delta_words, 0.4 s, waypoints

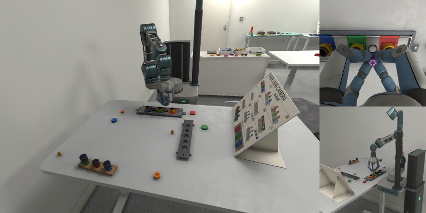R 5 491 859, -1 100 0, 53 0 -85, 14, tips 0 -17 155, 17 0 155, 0 16 155, -16 0 155. Base. Camera 568, -3 52 86, 100 7 0

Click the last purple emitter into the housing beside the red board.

R down 9 tipaway 0 close 14t500514493i478500487m500478486r522500486 B500500500
